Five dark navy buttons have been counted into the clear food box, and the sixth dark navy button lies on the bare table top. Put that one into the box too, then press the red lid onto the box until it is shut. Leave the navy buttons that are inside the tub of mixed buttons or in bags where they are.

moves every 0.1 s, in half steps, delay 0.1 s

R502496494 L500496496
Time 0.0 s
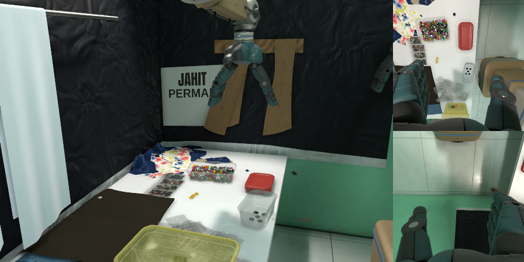C515 R684544560500600500405500531157t500404681i543593684m514593684r486593684l457593684e693480477 L533549527500600500595500469157t500597680i543407683m514407683r486407683l457407683e498467453

hold
hold
L500494496
hold
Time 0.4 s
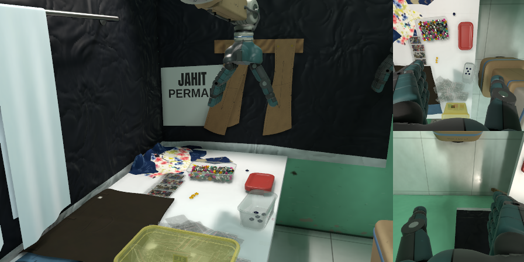C515 R684544560500600500405501531157t500404681i543593684m514593684r486593684l457593684e693479477 L533549527500600500595500469157t500597680i543407683m514407683r486407683l457407683e498467453

hold
R500496492
hold
hold
L500496498500496500500t500499500i500501500m500501500r500501500l500501500
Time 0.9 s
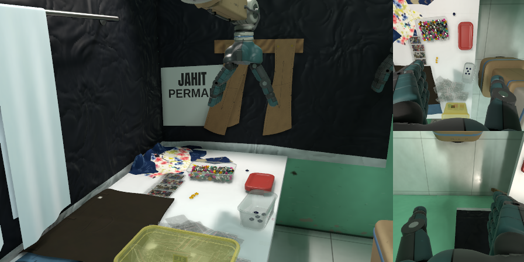C515 R684544560500600500405501531157t500404681i543593684m514593684r486593684l457593684e693480477 L533549527500600500595500469157t500597680i543407683m514407683r486407683l457407683e498467453

L500496498500476500500t500494500i500506500m500506500r500506500l500506500
L500494496500452500500t500488500i500512500m500512500r500512500l500512500
L500494496502428500500t500488500i500512500m500512500r500512500l500512500
L500494496502410502500t500490500i500511500m500511500r500511500l500511500
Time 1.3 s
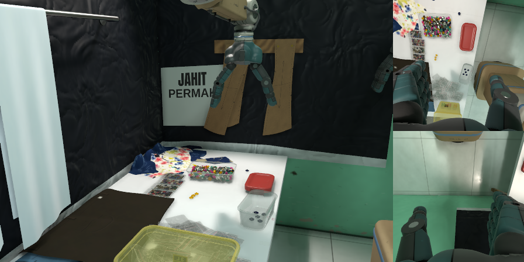C515 R684544560500600500405501531157t500404681i543593684m514593684r486593684l457593684e693480477 L533549527501600500600499493149t500589681i543415684m514415684r486415684l457415684e498467453

L500496496500398502500t500490499i500511500m500511500r500511500l500511500
L500496498500396500500t500490500i500511500m500511500r500511500l500511500
L500496498500396500500t500490500i500511500m500511500r500511500l500511500
L500494496500394500500t500490500i500511500m500511500r500511500l500511500
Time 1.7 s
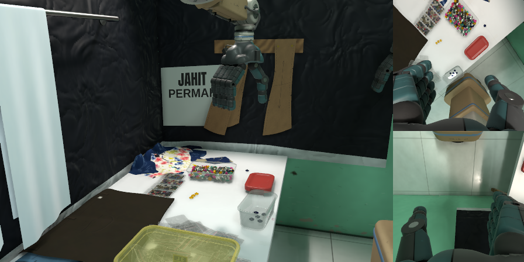C515 R684544560500600500405501531157t500404681i543593684m514593684r486593684l457593684e693480477 L533549527500600500576500565124t500578681i543428684m514428684r486428684l457428684e498468453

L500494496500394500500t500490500i500511500m500511500r500511500l500511500
L500494496500396500500t500490500i500511500m500511500r500511500l500511500
L500496496500396502500t500490500i500511500m500511500r500511500l500511500
L500496496500394502500t500490500i500511500m500511500r500511500l500511500
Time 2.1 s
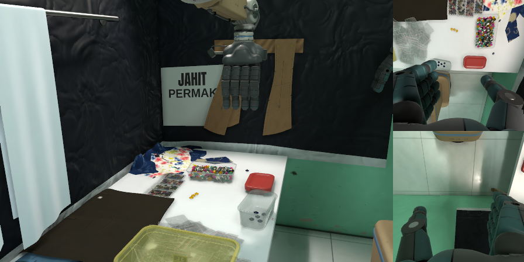C515 R684544560500600500405501531157t500404681i543593684m514593684r486593684l457593684e693480477 L534549527501600500517500599104t500569681i543439684m514439684r486439684l457439684e498467453

L500496498500394500500t500490500i500511500m500511500r500511500l500511500
L498494498500396500500t500490500i500512500m500512500r500512500l500512500
L498494496500402502500t500490500i500512500m500512500r500512500l500512500
L500494496500414502500t500490500i500512500m500512500r500512500l500512500
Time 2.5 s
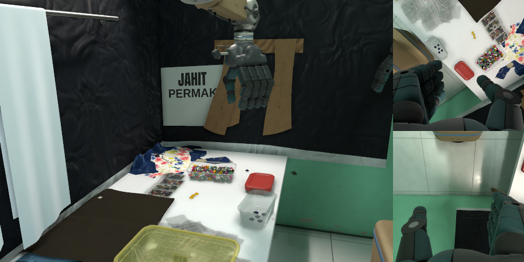C515 R684544560500600500405501531157t500404681i543593684m514593684r486593684l457593684e693480477 L533549527501600500433500575078t500558681i543454684m514454684r486454684l457454684e498467453

L502496496500434500500t500489500i500513500m500513500r500513500l500513500
L500496496500456500500t500489499i500513499m500513499r500513499l500513499
L500494496502478500500t500488499i500513499m500513499r500513499l500513499
Lt500488500i500513500m500513500r500513500l500513500
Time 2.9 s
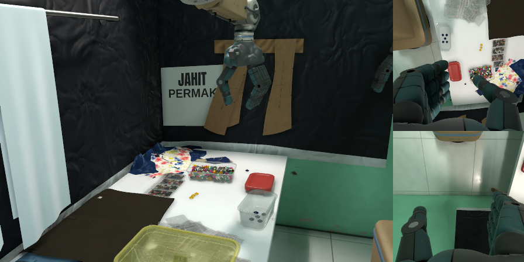C515 R684544560500600500405501531157t500404681i543593684m514593684r486593684l457593684e693480477 L534549527500600500408500539052t500547681i543469684m514469684r486469684l457469684e498467453

L500494496500500500500t500488500i500505500m500505500r500505500l500505500
Lt500488500i500505500m500505500r500505500l500505500
L500496498t500488500i500503500m500503500r500503500l500503500
Lt500487500
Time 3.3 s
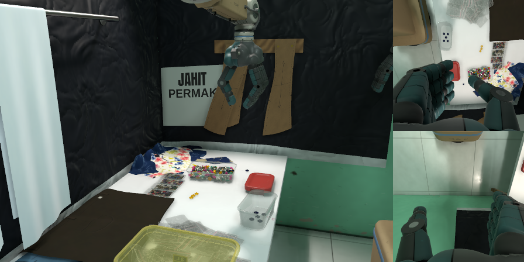C515 R684544560500600500405501531157t500404681i543593684m514593684r486593684l457593684e693480477 L534549527500600500407500538031t500535681i543478683m514478683r486478683l457478683e498467453

Lt500498500i500501500m500501500r500501500l500501500
Lt500492497i500505499m500505499r500505499l500505499
R502500492 L500500496t500496500i500501500m500501500r500501500l500501500
R502510492e498502506 L500508496t500495499i500501500m500501500r500501500l500501500e504528504
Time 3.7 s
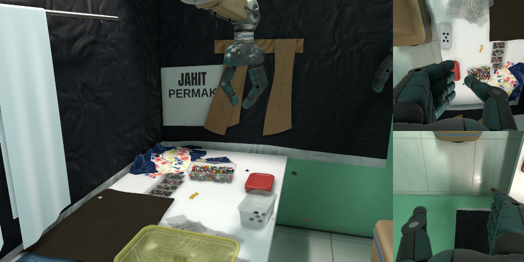C515 R684544560500600500405501531157t500404681i543593684m514593684r486593684l457593684e693480477 L534549527500600500407500538020t500527680i543482683m514482683r486482683l457482683e498468453

R500522494e498520506 L500520496t500489497i500503499m500503499r500503499l500503499e504534506
R500534494e498534508 L500532496t500499500i500499500m500499500r500499500l500499500e502540508
R500542494e500540508 L498540496t500498500i500501500m500501500r500501500l500501500e504548508
R502550494e498540508 L500548498t500502502i500497501m500497501r500497501l500497501e506560506
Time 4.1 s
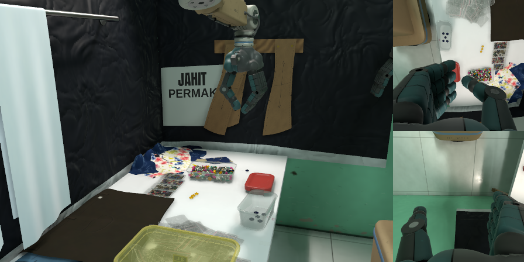C515 R684551560500600500405501531157t500404681i543593684m514593684r486593684l457593684e693490477 L533556527500600500407500538013t500521679i543483683m514483683r486483683l457483683e498473453

R502548494e500538508 L500544498e506558506
R500540494e500538508 L500536496500500500500i500498500m500498500r500498500l500498500e504546508
R500532494e500536508 L500532496e502538508
R500532494e500536508 L500532496e502538508
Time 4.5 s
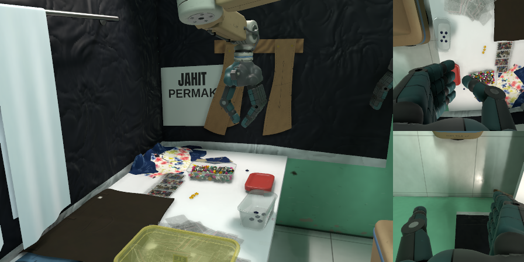C515 R684561560500600500405501531157t500404681i543593684m514593684r486593684l457593684e693498477 L533565527500600500407500538016t500523680i543481684m514481684r486481684l457481684e498479454

R500532496e500536510 L498530496e502534508
R500536496e500536510 L498532496e502538508
R502536494e500536510 L500534498e502538508
R502534494e502538510 L500532496e502534510
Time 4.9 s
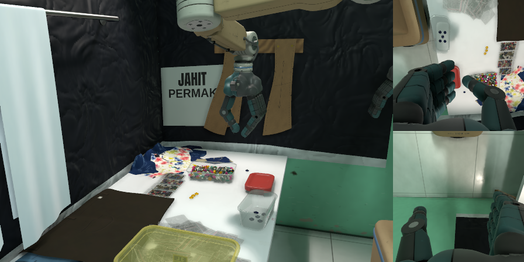C515 R684570560500600500405500531157t500404681i543593684m514593684r486593684l457593684e693512477 L533575527500600500407500538017t500523681i543480683m514480683r486480683l457480683e498484456

R502530496e502536510 L500528496e502528510
R500532496e500536510 L498528496e502526512
R500532496e500538510 L498530498e504528512
R500534496e500540510 L500532496e504526512
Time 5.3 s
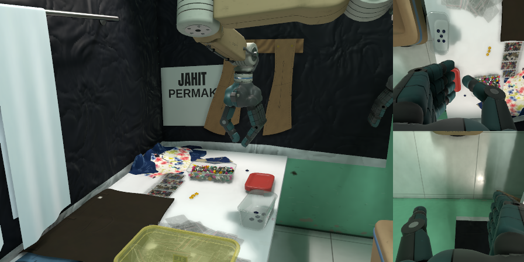C515 R684578559500600500405500531157t500404681i543593684m514593684r486593684l457593684e693523477 L533582527500600500407500538017t500523681i543480683m514480683r486480683l457480683e498486458

R502534496e502540510 L498532496e504524514
R502534496e502542510 L498530496e506520516
R502534496e500542510 L498530496e506518516
R500532498e500542510 L498530496e508512520
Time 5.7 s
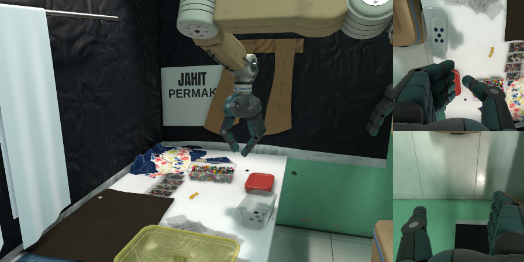C515 R684586559500600500405500531157t500404681i543593684m514593684r486593684l457593684e693535478 L533591527500600499407501538017t500523681i543480683m514480683r486480683l457480683e499485462

R500526498e500540512 L498524496e518480534
R500514498e502534512 L500512498e550420566
R502502498 L500498496502500502500e544434552
L500488494e514480516
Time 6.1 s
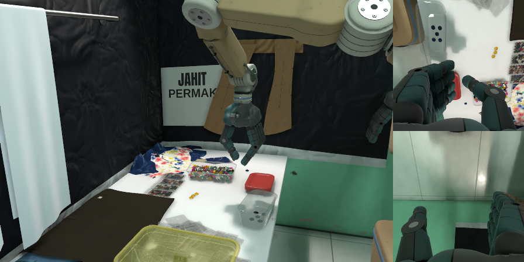C515 R684592560500600500405500531157t500404681i543593684m514593684r486593684l457593684e693544479 L534597528500600499408500538017t500523681i543480683m514480683r486480683l457480683e508473474

Le496502496
hold
hold
L496488498500492500500e470554470
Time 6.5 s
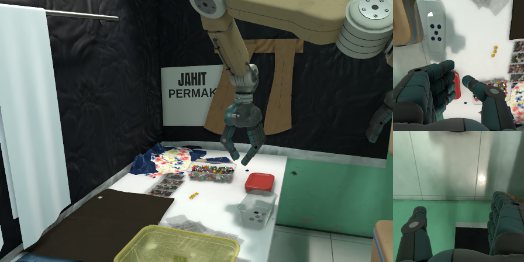C515 R684592560501600500405501531157t500404681i543593684m514593684r486593684l457593684e693543479 L534597528500600500407500538017t500523681i543480683m514480683r486480683l457480683e508473473

L500492508500486498500e450614446
L504498514500482498500e456636452
L506500516500480500500e474628468
L508498518502480500500e490610482
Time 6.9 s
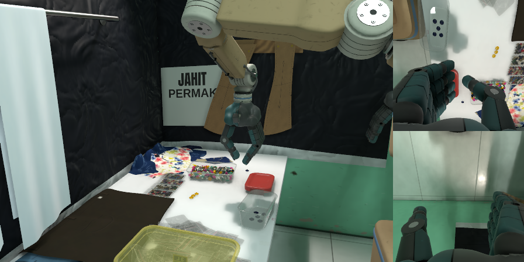C515 R684592560500600500405501531157t500404681i543593684m514593684r486593684l457593684e694543479 L535597531501600500404501528017t500523681i543480683m514480683r486480683l457480683e501493466

L508498520502480500500e498600492
L508500520500480500500e506592500
R500498496 L508502522500480500500e510586504
L506500522502480500500e514576508
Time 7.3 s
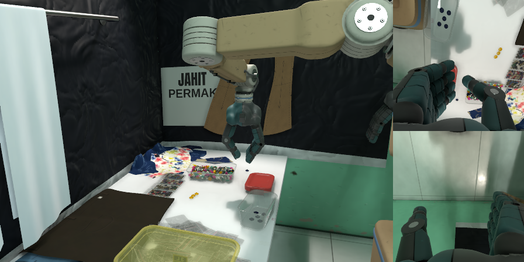C515 R684592560500600500405501531157t500404681i543593684m514593684r486593684l457593684e694543479 L536598537501600500401501513017t500523681i543480683m514480683r486480683l457480683e501508465

L508498522502480500500e516570510
L508500522502480500500
L508502522500480500500
L506500522500480500500
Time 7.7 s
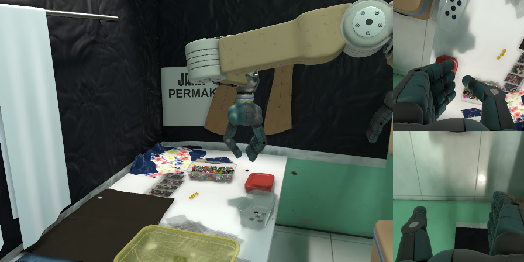C515 R684592560500600500405501531157t500404681i543593684m514593684r486593684l457593684e693543479 L538599542502600501400502497017t500523681i543480683m514480683r486480683l457480683e504519468

L506500522502480500500
L506500522502480500500
L508500522500480500500
L508500522500480500500
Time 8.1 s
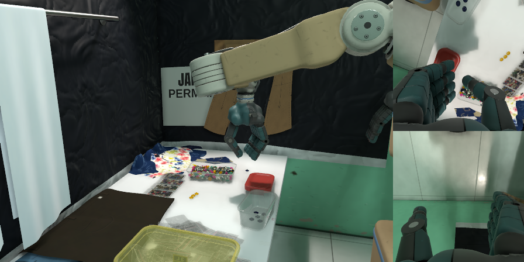C515 R684592560500600500405501531157t500404681i543593684m514593684r486593684l457593684e693543479 L539600548502600501402502482017t500523681i543480683m514480683r486480683l457480683e507526471

L508500522502480500500
L506500522502480500500
L508500522502480500500
L508500524502480500500
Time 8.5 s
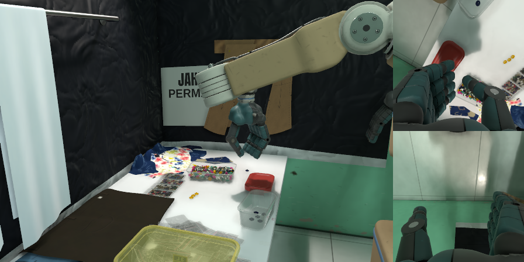C515 R684592560500600500405501531157t500404681i543593684m514593684r486593684l457593684e693543479 L541601553502600501406502467017t500523681i543480683m514480683r486480683l457480683e511532475

L508498524500480500500
L508500522500480498500
L508500522502480500500
L508500522502482500500
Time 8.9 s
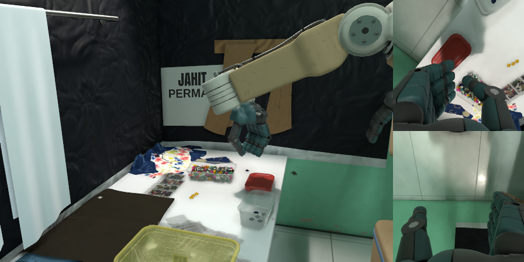C515 R684592560500600500405501531157t500404681i543593684m514593684r486593684l457593684e693543479 L542602559503600502412503453017t500523681i543480683m514480683r486480683l457480683e516537479

L508500522502482500500
L508502520500480500500
L508500520500480500500
L508500520502480500500
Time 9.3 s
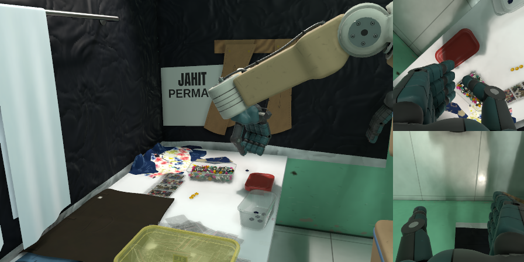C515 R684592560500600500405501531157t500404681i543593684m514593684r486593684l457593684e693543479 L544603564503600502419504442017t500523681i543480683m514480683r486480683l457480683e520539482

L506500520502480500500
L506502520502480500500
L506504518500480500500
L506502518500480500500
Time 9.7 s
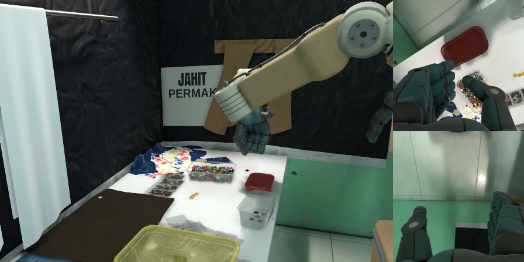C515 R684592560500600500405501531157t500404681i543593684m514593684r486593684l457593684e693543479 L545604569503600503429504430017t500523681i543480683m514480683r486480683l457480683e524542486

L508502518502480500500
L506502518502480500500
L506504518502482500500
L510508524502486500500
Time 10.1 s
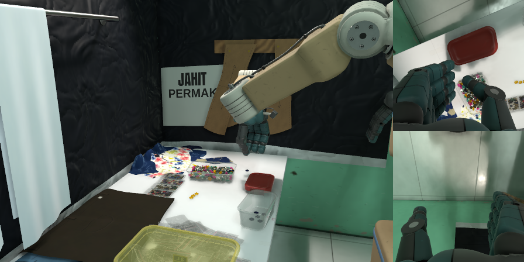C515 R684592560500600500405501531157t500404681i543593684m514593684r486593684l457593684e693543479 L546606573503600503440504420017t500523681i543480683m514480683r486480683l457480683e529544489

L512514532500490500500
L514522538
L514526540
L512528536
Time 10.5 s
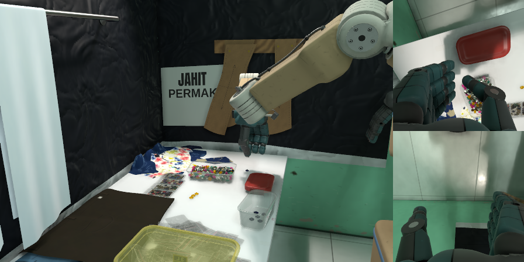C515 R684592560500600500405501531157t500404681i543593684m514593684r486593684l457593684e693543479 L549611582503600503447504415017t500523681i543480683m514480683r486480683l457480683e539546498

L510524530
L506514516
hold
hold
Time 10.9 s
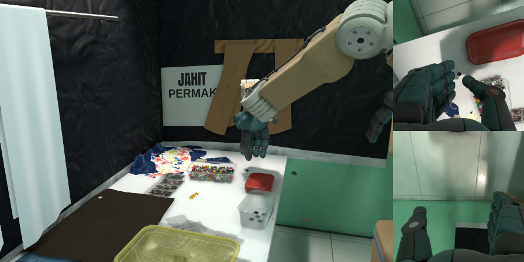C515 R684592560500600500405501531157t500404681i543593684m514593684r486593684l457593684e693543479 L550616587503600503447504415017t500523681i543480683m514480683r486480683l457480683e545546502

hold
hold
L498516500502502500500
L494538502502506500500
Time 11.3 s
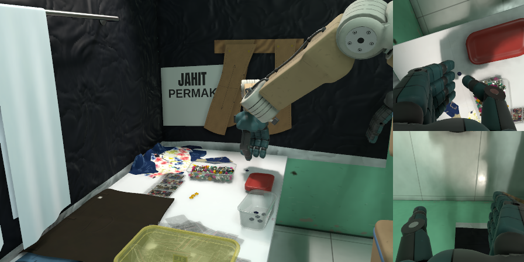C515 R684592560500600500405501531157t500404681i543593684m514593684r486593684l457593684e693543479 L550616587503600504446505416017t500523681i543480683m514480683r486480683l457480683e545546502

L494548500500510500500
L494542502500510500500
L496532500
L500520498
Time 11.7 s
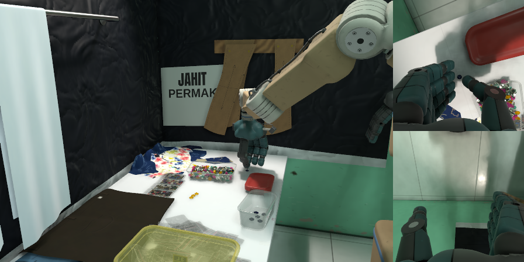C515 R684592560500600500405501531157t500404681i543593684m514593684r486593684l457593684e693543479 L549627588503600503441504419017t500523681i543480683m514480683r486480683l457480683e550547504

L500514496
L500512496
L500504496
hold
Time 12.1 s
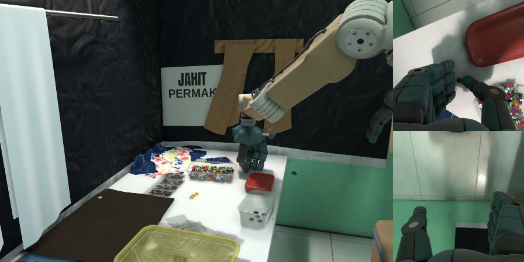C515 R684592559500600500405500531157t500404681i543593684m514593684r486593684l457593684e693543479 L549630589503600503441504419017t500523680i543480683m514480683r486480683l457480683e552547505

hold
L502504496
hold
hold
L502496496
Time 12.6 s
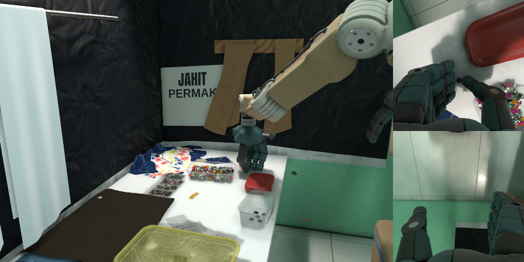C515 R684592560500600500405501531157t500404681i543593684m514593684r486593684l457593684e693543479 L549630589502600503441504419016t500522680i543480683m514480683r486480683l457480683e552547505

L504490496
hold
L502494496
L500498496
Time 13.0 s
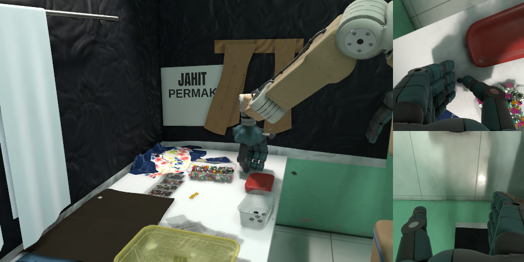C515 R684592560500600500405501531157t500404681i543593684m514593684r486593684l457593684e693543479 L549630589503600503441504419017t500523680i543480683m514480683r486480683l457480683e551547504

L502502496
hold
L502502496
hold
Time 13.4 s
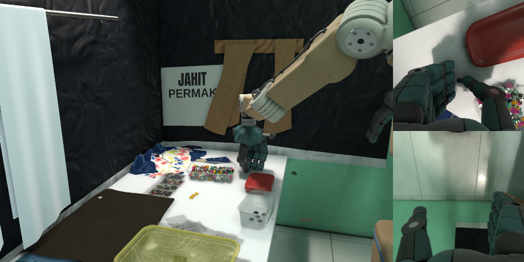C515 R684592560500600500405501531157t500404681i543593684m514593684r486593684l457593684e693543479 L549630589502600503441504419017t500523680i543480683m514480683r486480683l457480683e552547505

hold
L502502496t500495500i500504500m500504500r500504500l500504500
hold
Li500504500m500504500r500504500l500504500
Lt500495500i500504500m500504500r500504500l500504500
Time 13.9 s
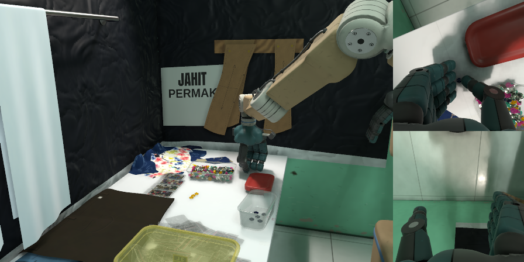C515 R684592560500600500405501531157t500404681i543593684m514593684r486593684l457593684e693543479 L549630588502600503441504419011t500520680i543483683m514483683r486483683l457483683e552547505

Lt500495500i500504500m500504500r500504500l500504500
Li500504500m500504500r500504500l500504500
Lt500495500i500504500m500504500r500504500l500504500
Lt500495500i500504500m500504500r500504500l500504500
